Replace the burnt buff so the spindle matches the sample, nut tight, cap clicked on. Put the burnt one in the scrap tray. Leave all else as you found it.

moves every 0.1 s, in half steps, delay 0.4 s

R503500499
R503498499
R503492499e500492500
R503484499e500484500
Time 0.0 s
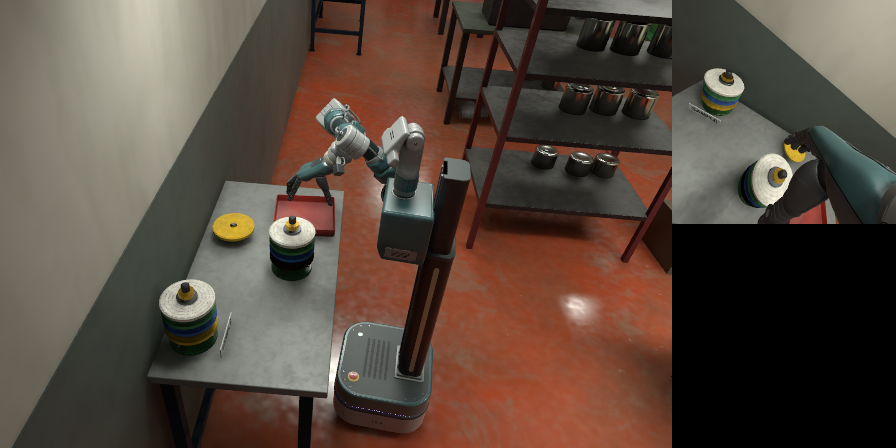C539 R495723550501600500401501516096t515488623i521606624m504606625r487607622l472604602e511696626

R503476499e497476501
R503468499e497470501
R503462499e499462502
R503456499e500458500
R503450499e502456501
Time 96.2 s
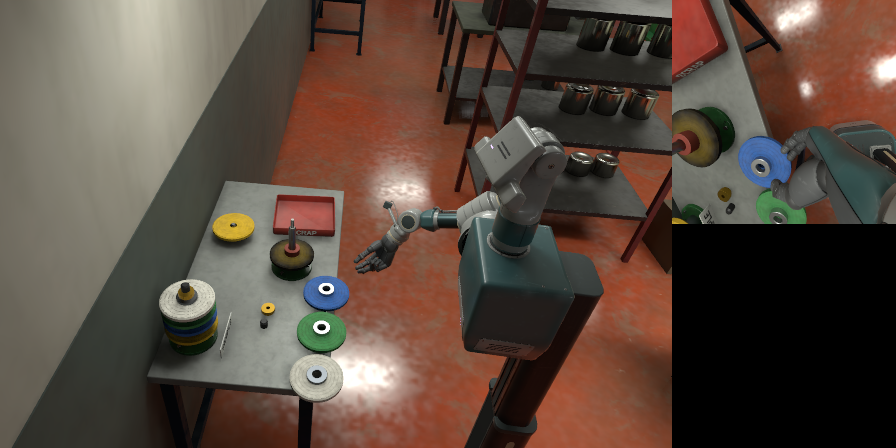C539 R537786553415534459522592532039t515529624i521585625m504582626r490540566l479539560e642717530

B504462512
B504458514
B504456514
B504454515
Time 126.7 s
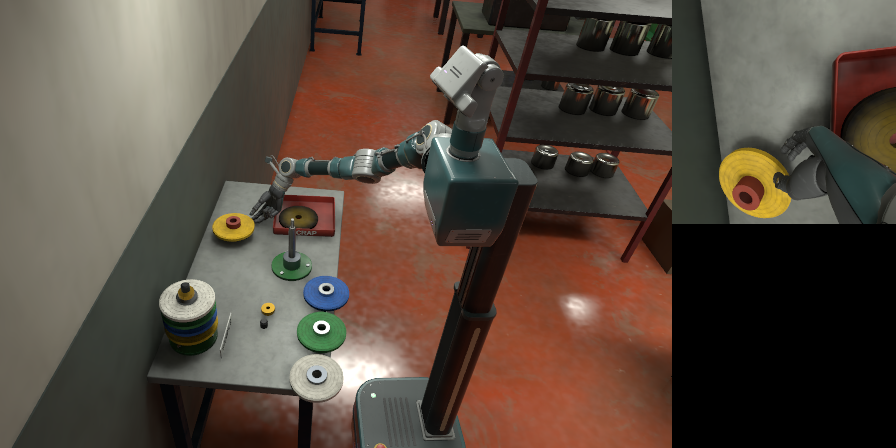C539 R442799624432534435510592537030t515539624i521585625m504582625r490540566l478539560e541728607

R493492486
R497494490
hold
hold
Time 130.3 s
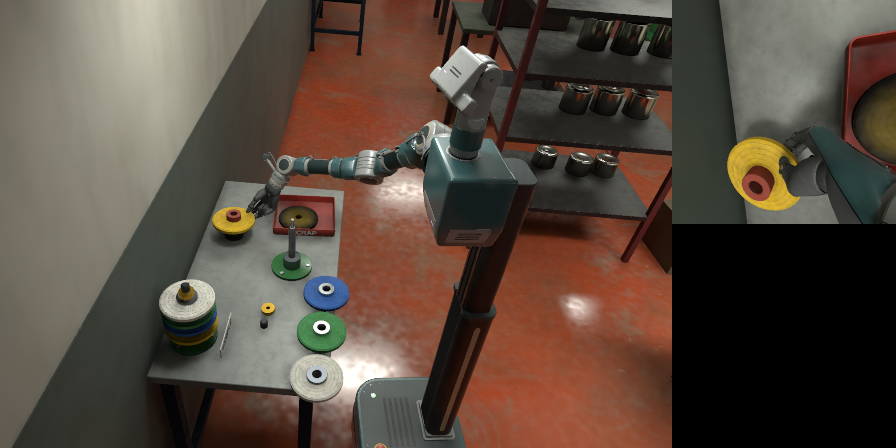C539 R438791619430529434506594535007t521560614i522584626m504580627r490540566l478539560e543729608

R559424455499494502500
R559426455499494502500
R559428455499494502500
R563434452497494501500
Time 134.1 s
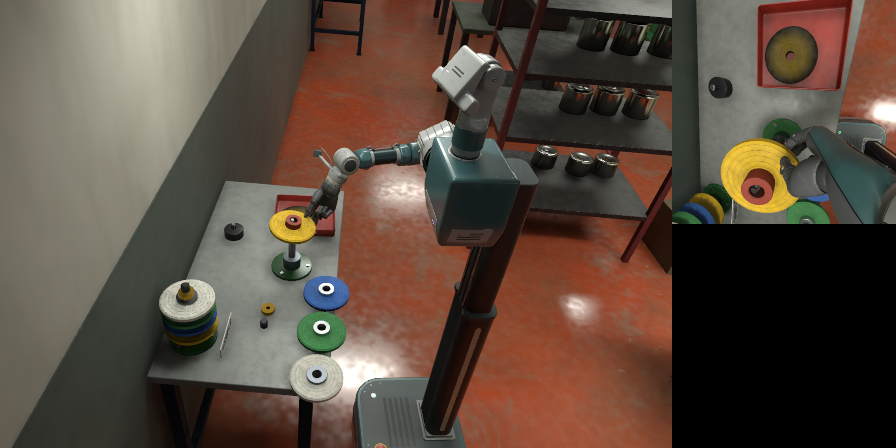C539 R492765582439540431510590543007t520560613i522584626m504581627r490540566l478539560e598720624

Rt499498502i499501499m500503498
Rt498479507i498502498m500506497
Rt499478508i497503498m500506497
Rt499478507i497501498m500504497
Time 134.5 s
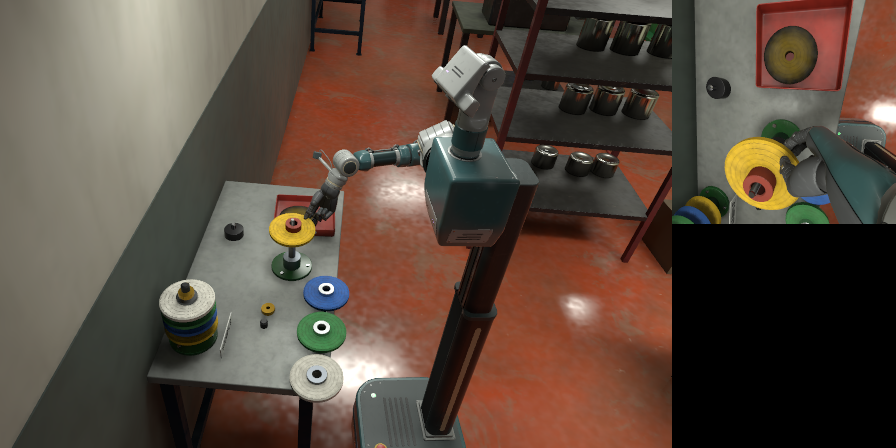C539 R492766582440540431510589544007t520561612i522585626m504581627r490540566l478539560e598721624

Rt498485503i499500500m500498500
R503500499t498495501i501497502m500496501
Rt498501500i504494503m500496502
Ri505493502m500497501
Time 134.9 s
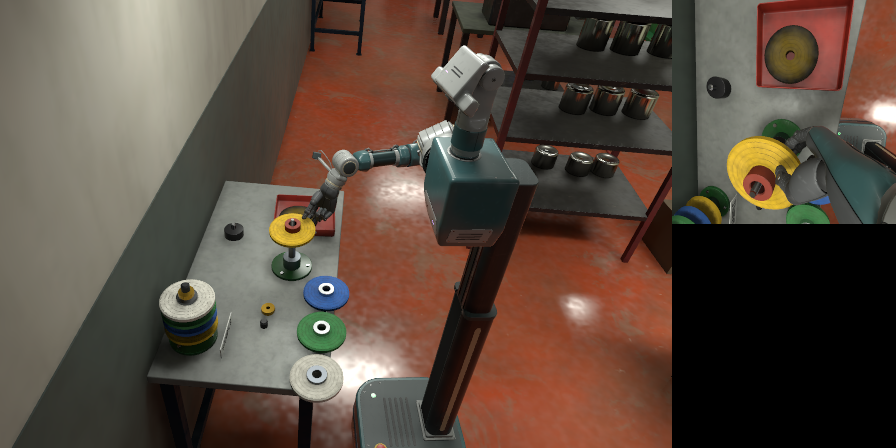C539 R491766581440540431510589544029t519543619i520588624m504586624r490540566l478539560e598721624

Rt500503499i505493501
Ri503493500
R500496496500500500500i500494500
Ri497496499
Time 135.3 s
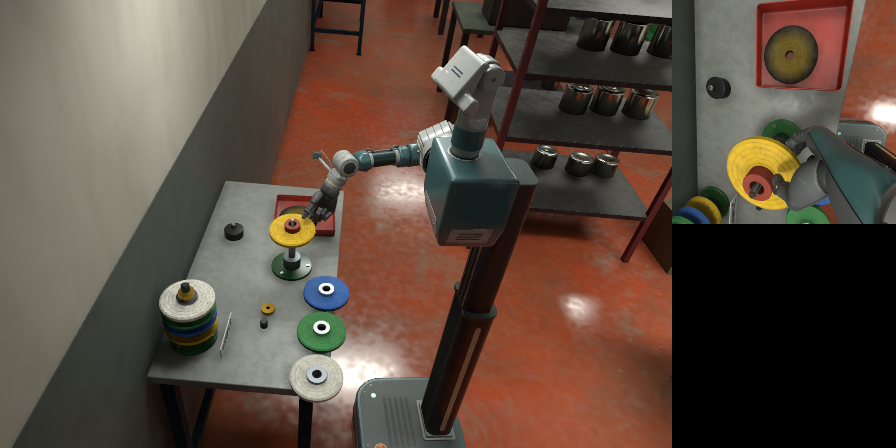C539 R492766581439540431510589544033t517536621i521586626m504583625r490540566l478539560e598721624

R499496497i494499499
R499498497i494501498
R501506498497500503500i494500498
R502516501492500503500i497500498m501498499
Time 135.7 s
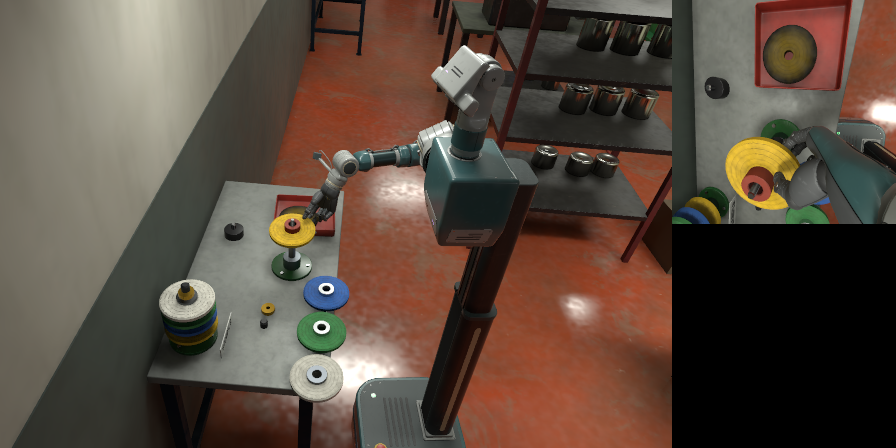C539 R492766581440541432511589544030t517538620i524584626m504582625r490540566l478539560e598721624

R503532503490500503500i501500500
R503544503492500503500t499497502i504500502m501499500
R502550501t499495503
R503552499m499501501e500514489
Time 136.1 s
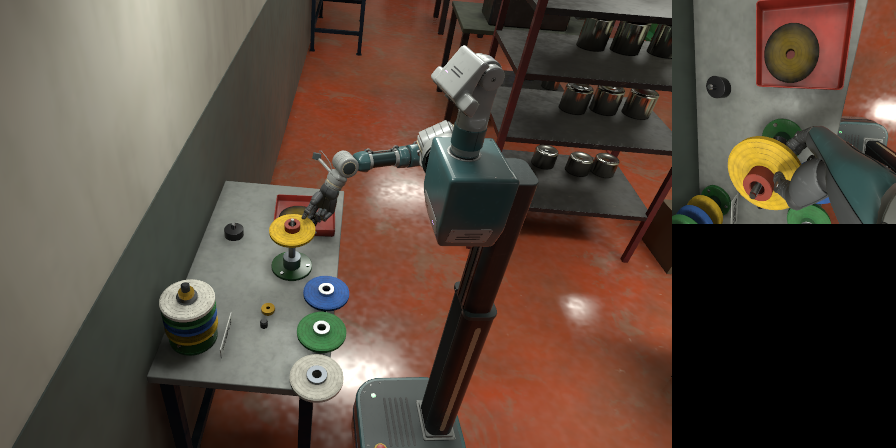C539 R491767581439538431509590542030t517538620i517585624m504582625r490540566l478539560e598721624

R501554498i501500500e498516488
R501554498e497518486
R501550498e497518486
R503546499500502500500e496516488
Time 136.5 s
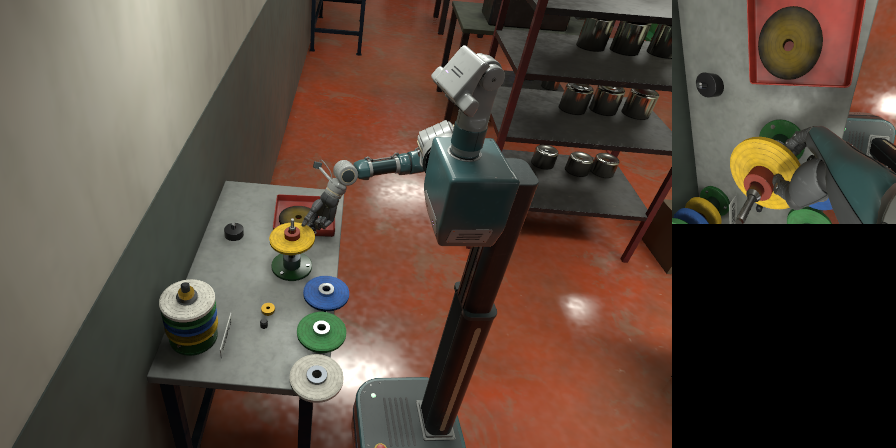C539 R492776582438534429507592537034t516535622i520586626m505582625r490540566l478539560e600725621

R502536501497502503500i500499500
R505528504496500505500
R510516508
R516508513
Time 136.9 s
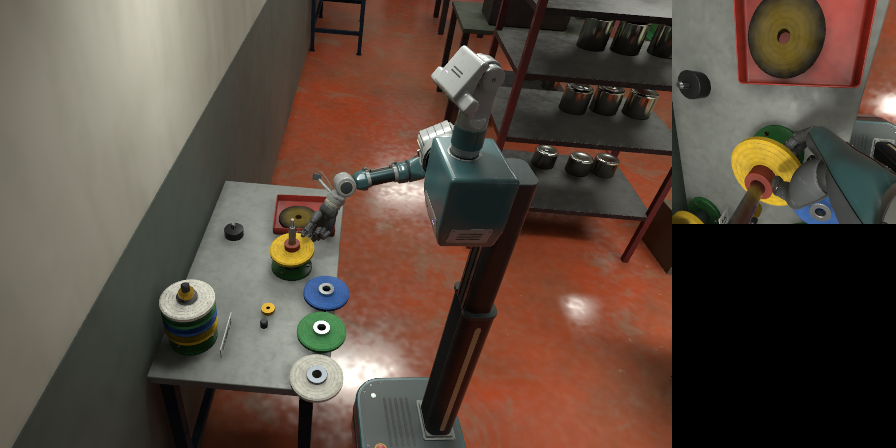C539 R492788582438534429507592537036t516533623i521586625m503582626r490540566l478539560e599729618

R523502522500500500500
R527498528
R530490532
R533480535t500498500
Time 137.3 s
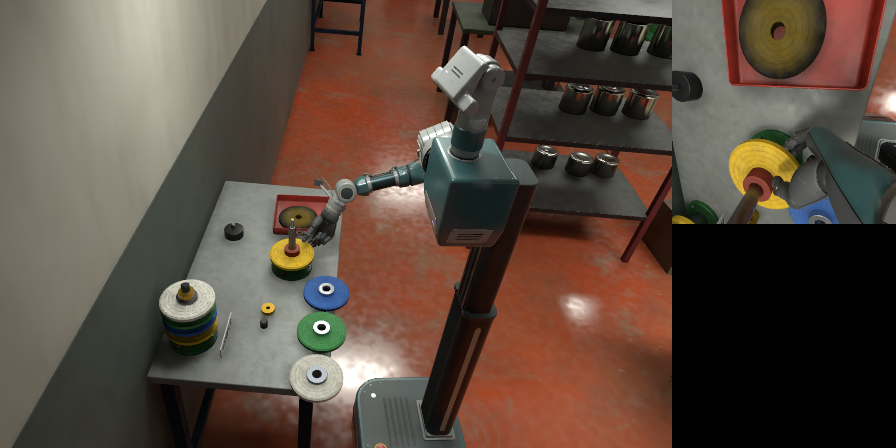C539 R493793583437531428505593535036t516533623i521586625m503582626r490540566l478539560e600730616

R535468547500504500500t499497501
R536464560500508500500t499497501
R537474575503514499500t499497501
R533488584503520499500
